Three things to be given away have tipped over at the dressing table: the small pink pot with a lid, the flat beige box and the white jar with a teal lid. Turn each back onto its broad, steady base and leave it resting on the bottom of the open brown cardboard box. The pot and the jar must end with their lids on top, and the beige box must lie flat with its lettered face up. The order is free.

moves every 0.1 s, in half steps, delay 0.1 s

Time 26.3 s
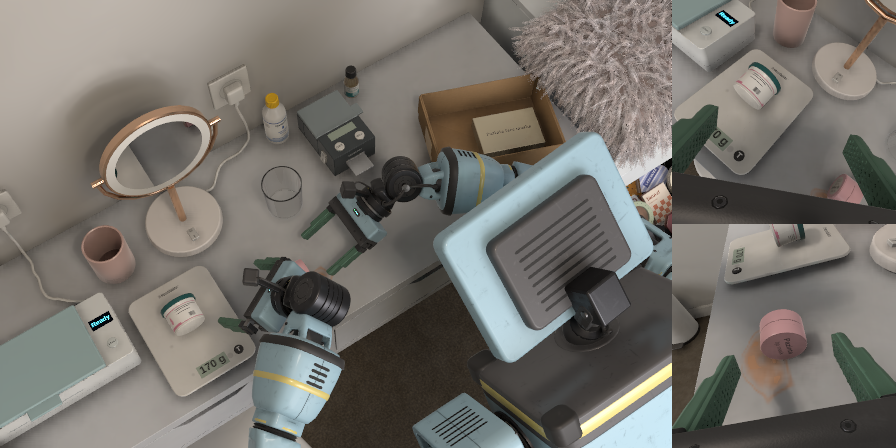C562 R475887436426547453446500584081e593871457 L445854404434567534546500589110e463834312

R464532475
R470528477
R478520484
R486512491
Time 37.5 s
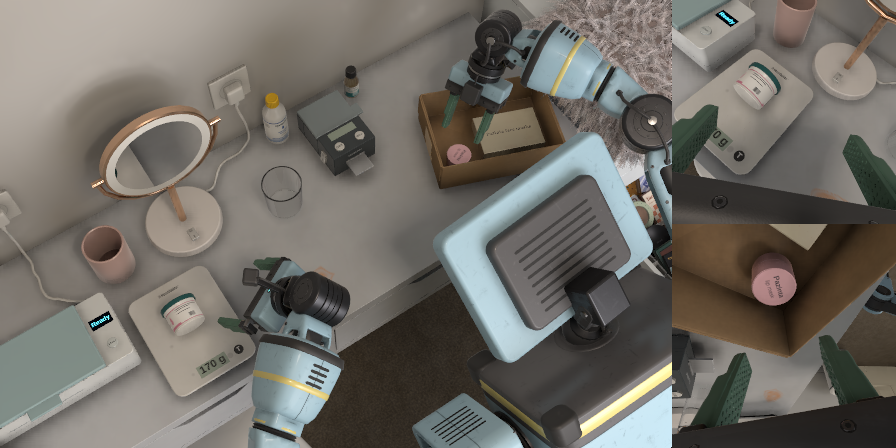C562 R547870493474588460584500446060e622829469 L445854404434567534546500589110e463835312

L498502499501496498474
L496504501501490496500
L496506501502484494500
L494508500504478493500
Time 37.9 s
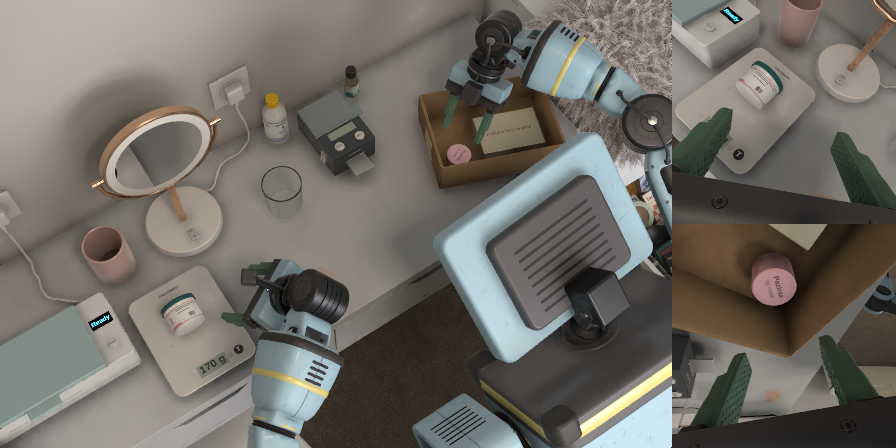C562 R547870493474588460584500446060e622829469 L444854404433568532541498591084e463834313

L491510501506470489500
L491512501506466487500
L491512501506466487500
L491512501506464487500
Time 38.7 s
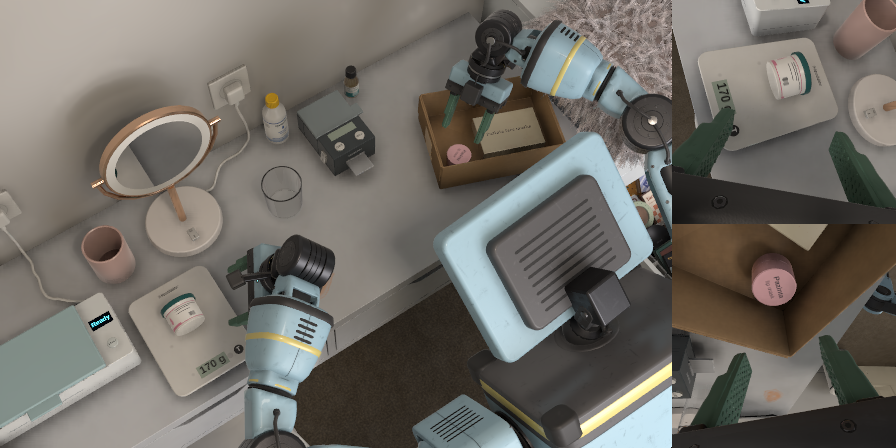C562 R547870493474588460584500446060e622829469 L440860404438578506491486599084e464830325

L490518505506468481500
L489520507504470480500
L487524508503472478500
L484526511504476476500
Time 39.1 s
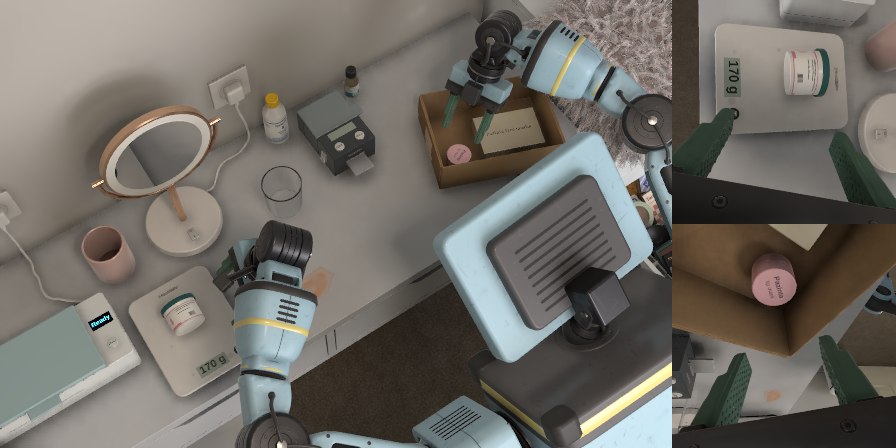C562 R547870493474588460584500446060e622829469 L438864405450587495465485593084e464829331

L477532513500478481500
L472534516493482489500
L467534517487488502500
L468530515485492512500e504512546
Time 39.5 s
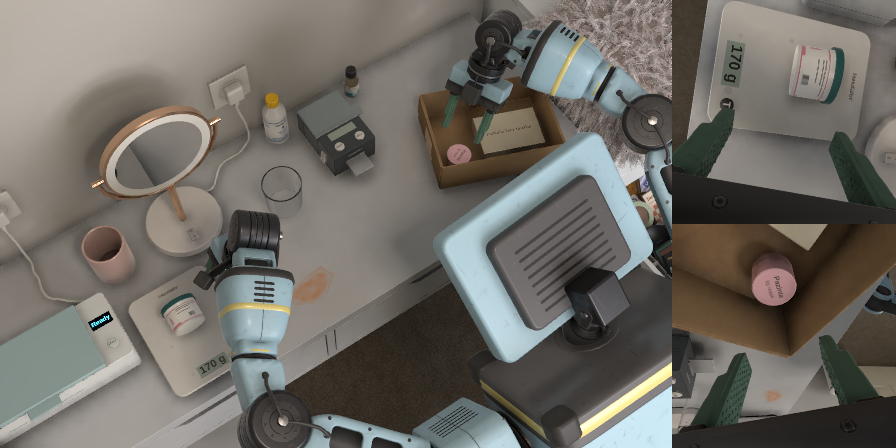C562 R547870493474588461584500446060e623829469 L433870408462592488451491586084e464831339

L472522510484494522500
L475514506486494531500
L479508506486496535500
L482508504486496535500
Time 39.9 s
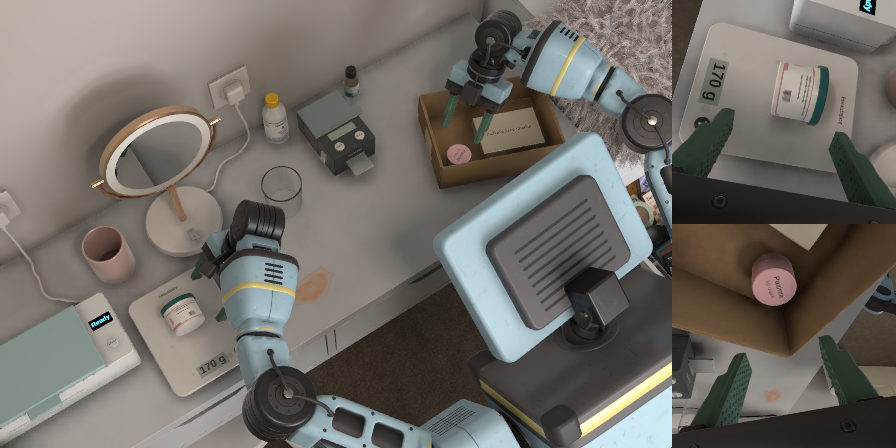C562 R547870493474588460584500446060e622829469 L426875411447581474446493584084e465832348

L482506504487496532500
L486506504489498526500
L491504503494498519500
L495502503496498513500
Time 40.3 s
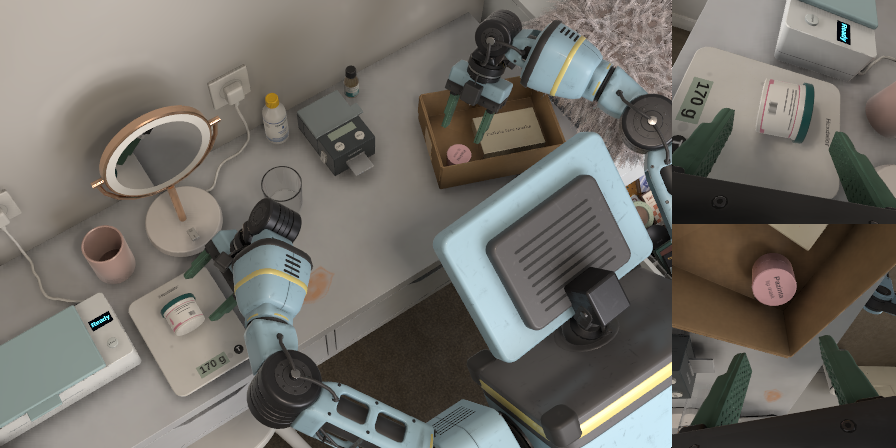C562 R547870493474588460584500446060e622829469 L423877411432564465447488584084e467832354

hold
hold
hold
L491510495e494512494
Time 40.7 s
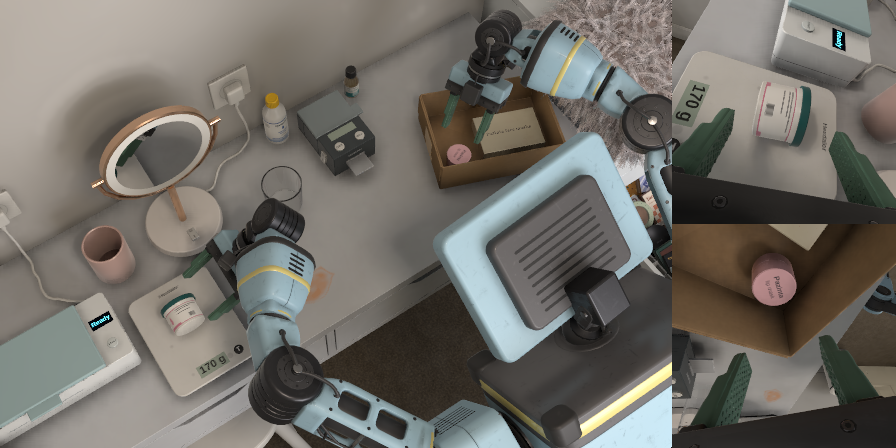C562 R547870493474588460584500446060e622829469 L422877412429561464446487583084e468832356

L480522489
L470536482
L465542480500498500500
L465544480
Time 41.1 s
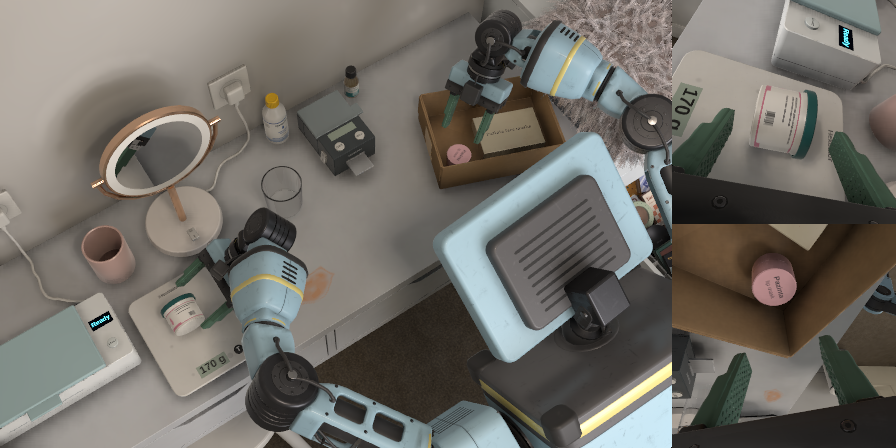C562 R547870493474588460584500446060e623829469 L418883409430561464446487583084e466835354

L468538483
L475528487
L484518492
hold
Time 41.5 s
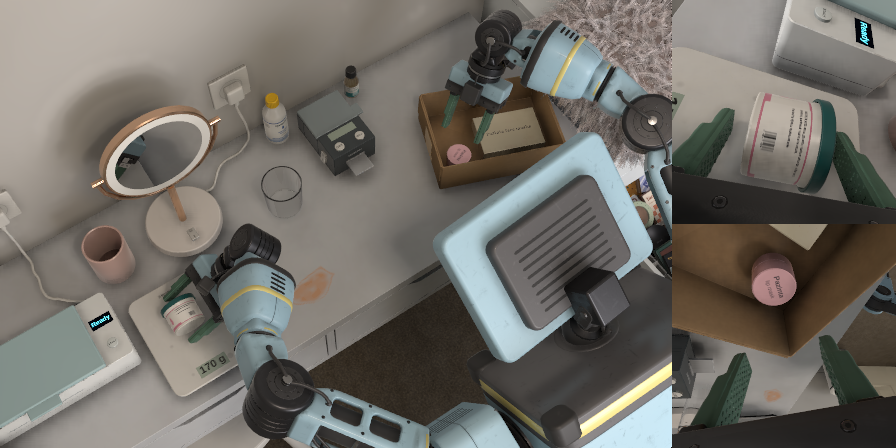C562 R547870493474588460584500446060e623829469 L411890406430561463445487583084e464839352

L498502499
L500500500500500500460
L500500500500500500460
L500500500500500500460
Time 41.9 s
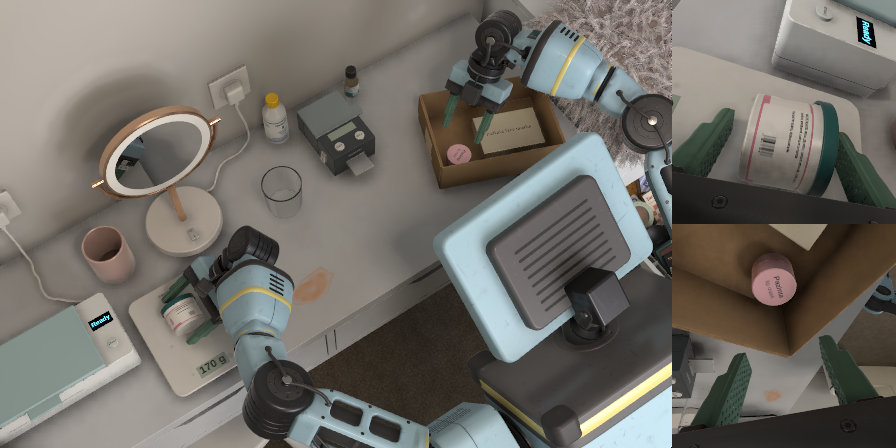C562 R547870493474588460584500446060e622829469 L410891405430561463445487583077e464839352

L500500500500500500460
L500500500500500500460
L500500500500500500460
L500500500500500500460
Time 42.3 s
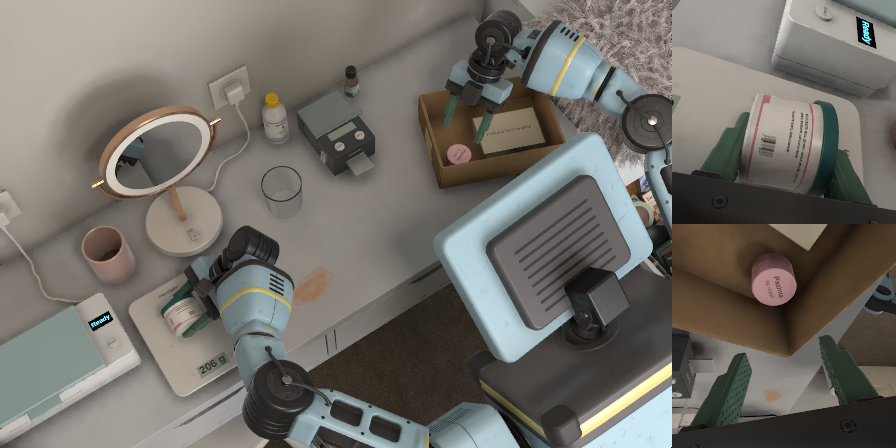C562 R547870493474588460584500446060e622829469 L410891405430561463445487583053e464839352

L500500500500500500460
hold
hold
hold
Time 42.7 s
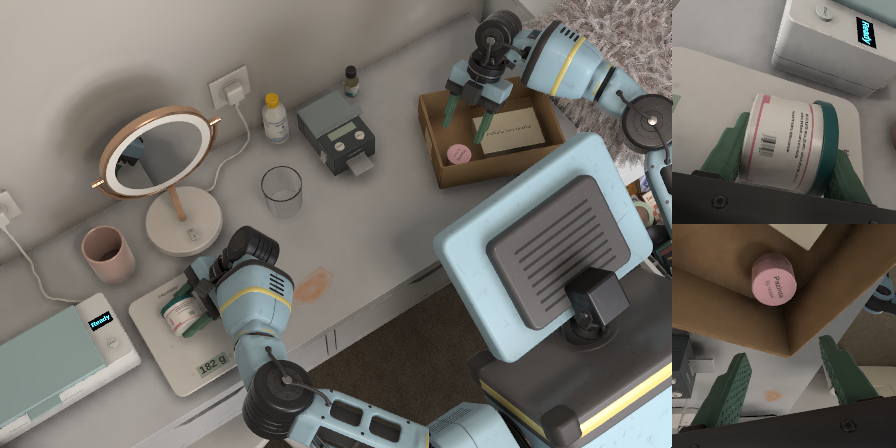C562 R547870493474588460584500446060e622829469 L410891405430561463445487583053e464839352

hold
hold
hold
hold
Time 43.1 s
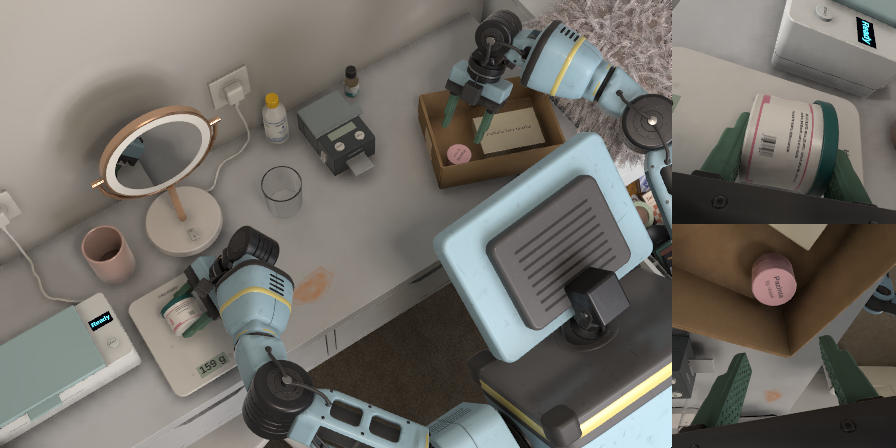C562 R547870493474588460584500446060e622829469 L410891405430561463445487583053e464839352

hold
hold
hold
hold
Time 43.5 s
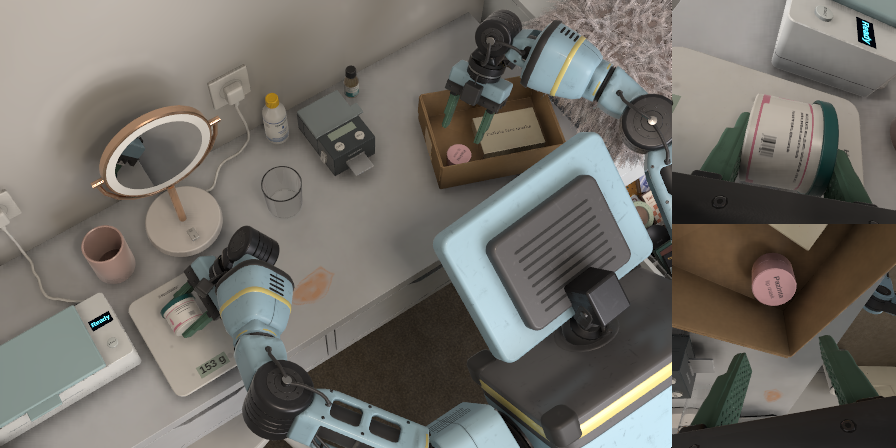C562 R547870493474588460584500446060e622829469 L410891405430561463445487583053e464839352

hold
hold
hold
hold
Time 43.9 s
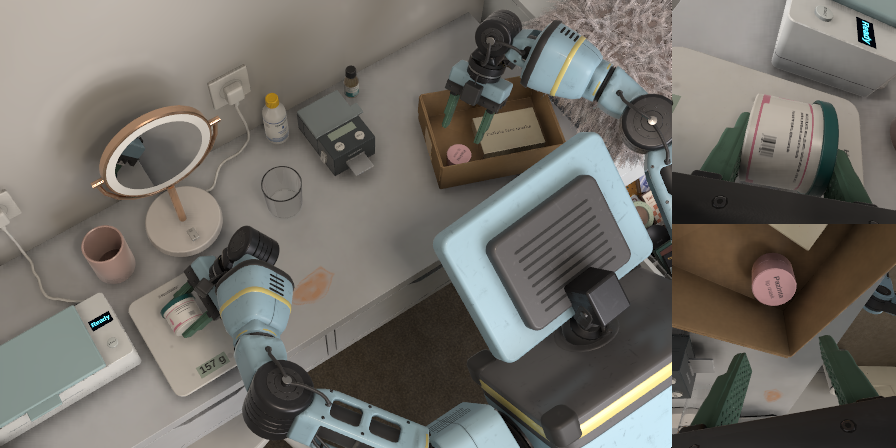C562 R547870493474588460584500446060e622829469 L410891405430561463445487583053e464839352

hold
hold
hold
hold
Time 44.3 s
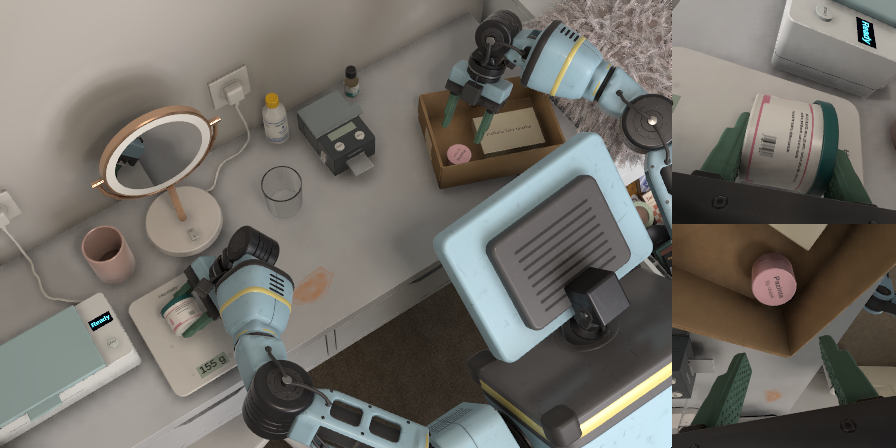C562 R547870493474588460584500446060e622829469 L410891405430561463445487583053e464839352

hold
hold
hold
hold
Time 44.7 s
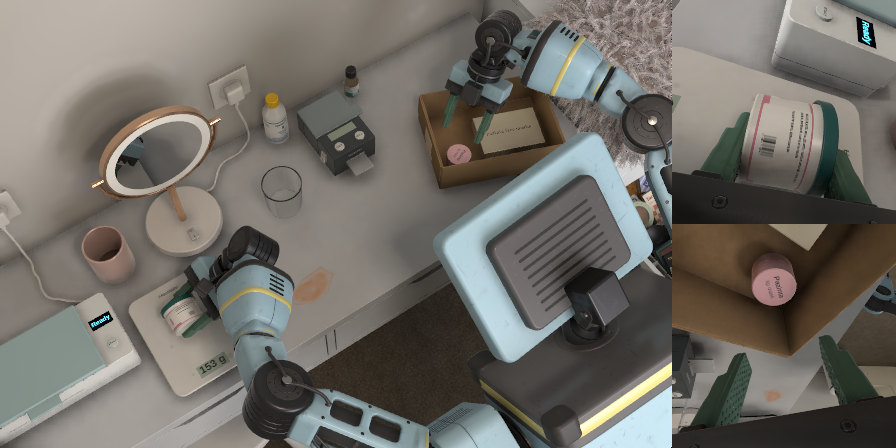C562 R547870493474588460584500446060e622829469 L410891405430561463445487583053e464839352

hold
hold
hold
hold
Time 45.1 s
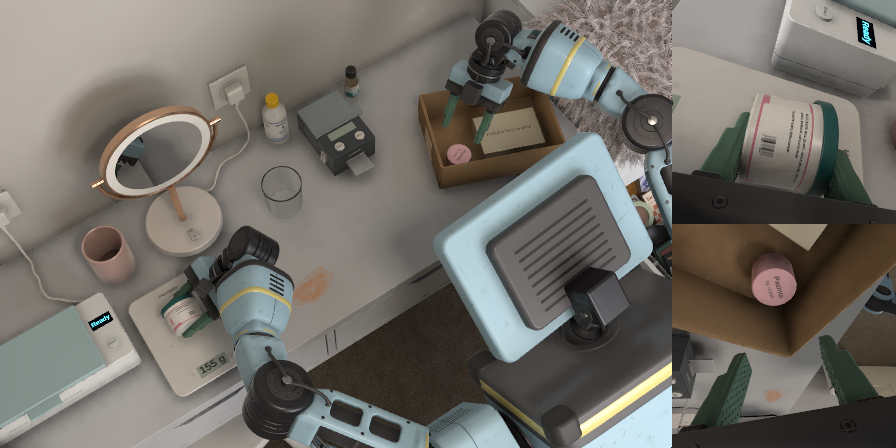C562 R547870493474588460584500446060e622829469 L410891405430561463445487583053e464839352

hold
hold
hold
hold
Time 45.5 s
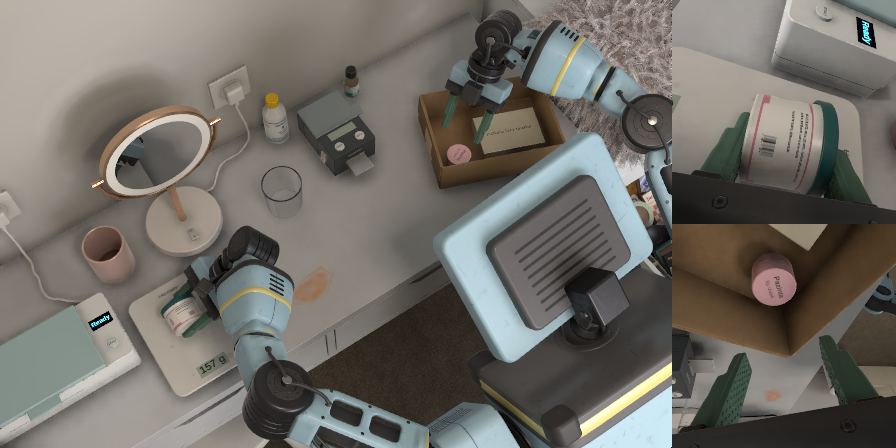C562 R547870493474588460584500446060e622829469 L410891405430561463445487583053e464839352

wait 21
L500490500500502500500
L500478500501506498500
L503462503499512497500
L508454507499520496500e497482470
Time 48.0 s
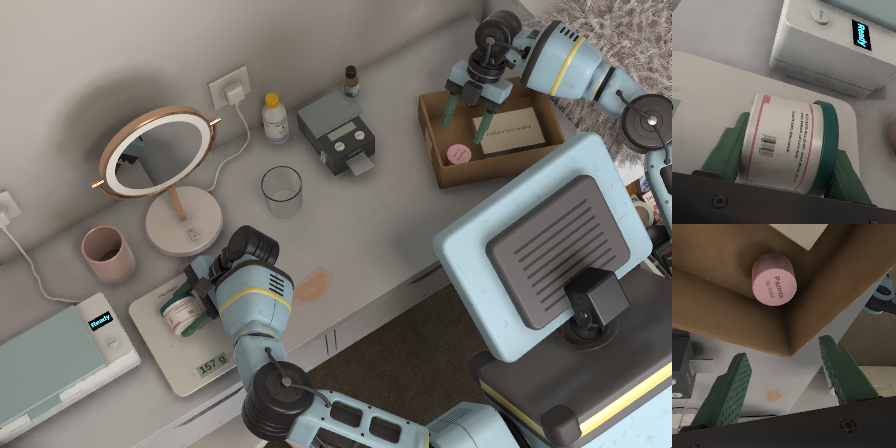C562 R546870493474588460584500446060e622829469 L410889405429561464447487584053e464838351

L520456511500528494500
L531468514500534494500
L547484518498536493500
L558500521499538491500
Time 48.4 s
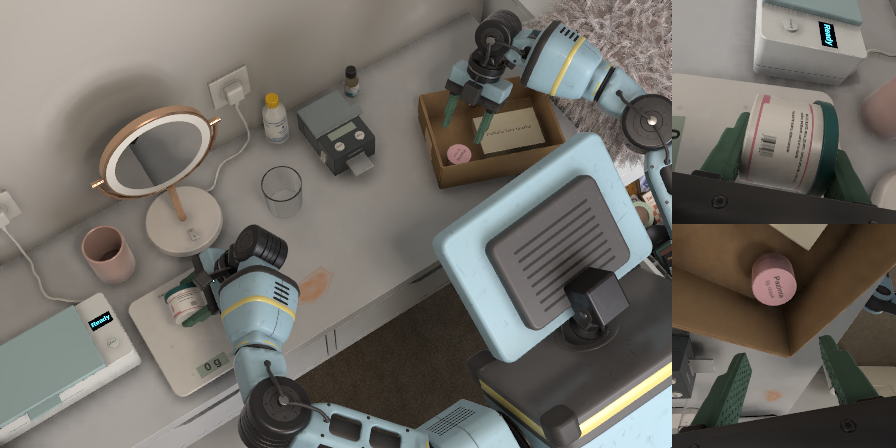C562 R547870493474588460584500446060e622829469 L415880408426564480465489593053e464834343

L562506523499538491500
L564506523499536491500
L565506521499536491500e496504475
L565506521501538492500e496506475
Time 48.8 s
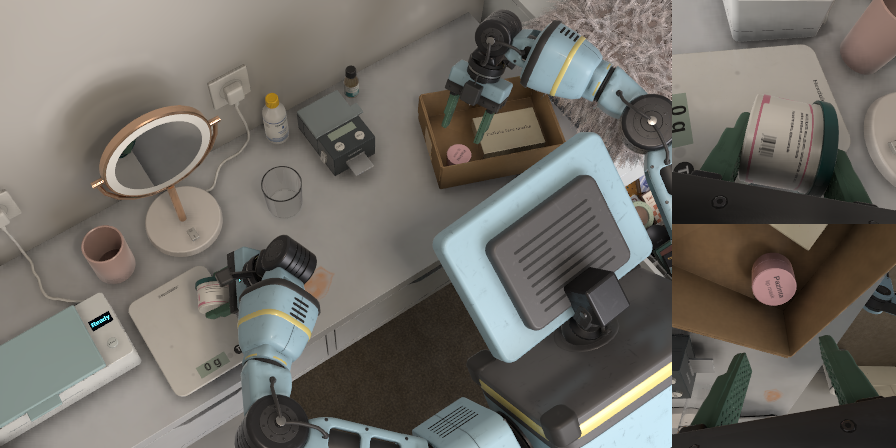C562 R546870493474588460584500446060e622829469 L426880412427568498489492599053e463832336

L565508521501538492500e498502480
L565506521499536491500e499502485
L566506522499536491500e498504487
L567506520499538491500
